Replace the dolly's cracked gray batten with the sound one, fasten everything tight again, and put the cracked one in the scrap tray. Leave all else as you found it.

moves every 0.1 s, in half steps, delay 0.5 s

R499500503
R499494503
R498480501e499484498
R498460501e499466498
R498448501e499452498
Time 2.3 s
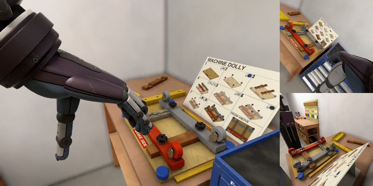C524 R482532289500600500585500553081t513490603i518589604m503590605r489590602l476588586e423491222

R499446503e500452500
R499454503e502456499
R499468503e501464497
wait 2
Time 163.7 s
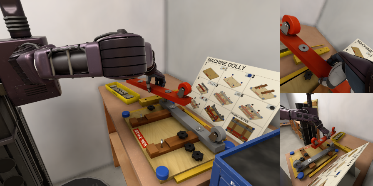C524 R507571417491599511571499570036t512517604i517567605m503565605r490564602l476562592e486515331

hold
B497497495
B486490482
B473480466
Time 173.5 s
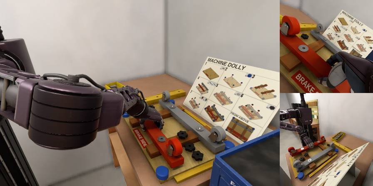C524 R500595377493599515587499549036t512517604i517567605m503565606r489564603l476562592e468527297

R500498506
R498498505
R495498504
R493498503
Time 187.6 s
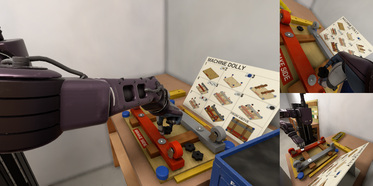C524 R512583357501600500572499570019t513516604i513559605m505537554r492534549l482533544e461519288

hold
hold
hold
R499504503
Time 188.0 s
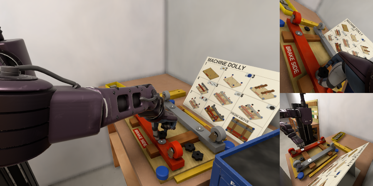C524 R509586355500600501568499573020t513516604i513559605m505538553r492535548l482534544e458520285

R499510503
R499512503
R501510502
R499506503
R498504501500506500500
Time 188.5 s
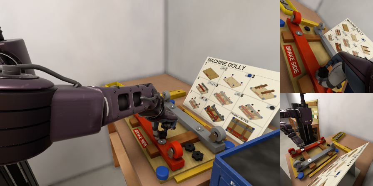C524 R509586356500600500568500573020t513516604i513559605m505538552r492536547l482535543e459520286

R498502501500534500500
R497502499500568500500
R497500499500594500500
R499500498499602498500t503514497i501486496r499501500
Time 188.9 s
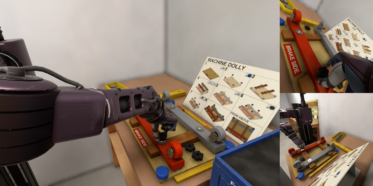C524 R509588356500600500568500573020t513516604i513559605m505538552r492536547l482535543e459521286

R500498500499578498500
R500498500499540498500
hold
hold
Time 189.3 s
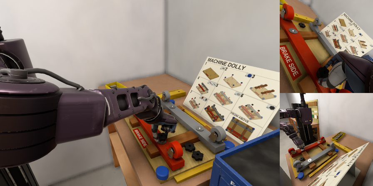C524 R509588356499600500581501559020t512516604i513559606m505538552r492536547l482535543e460522286

hold
Rt500509499i501492499
R498498501t500502500i500499500
R496498501t500498500i500502500
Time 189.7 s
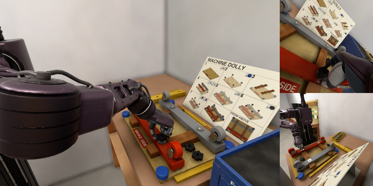C524 R510588355500600500599500513020t513515604i512558605m505538552r491536547l482535543e464524291

R494500502t500496500i500504500
R492500501t500492500i500509500m500500502r500499501l500500501
R489500500t499489500i500515500m500499505r500500503
R487498501t499493500i500511500m500498506r500499504l501498504
R487498501m500499506l501497504
R487498501m500500505r501498504l501499504
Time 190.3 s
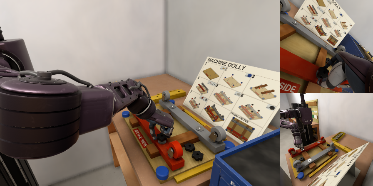C524 R509588355500600500599500513023t513514605i512561605m505538552r491536547l482535543e464524291

R489500500l500500503
R494504500r500499503
R496506495
R479504470l500500501
